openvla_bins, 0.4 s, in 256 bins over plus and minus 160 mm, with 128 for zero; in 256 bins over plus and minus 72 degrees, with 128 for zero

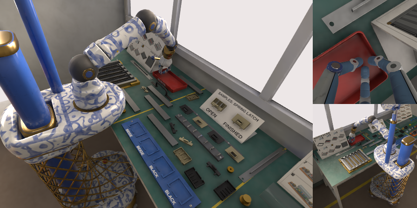R 39 -236 1270, -22 53 82, 49 -67 56, 12, tips 0 -13 146, 14 8 148, -11 7 147. Base. Camera 677, 6 -75 -66

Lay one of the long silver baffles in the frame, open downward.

141 114 104 127 130 128 20 128 128 128 125 127 127 128 128 128 128 128 128
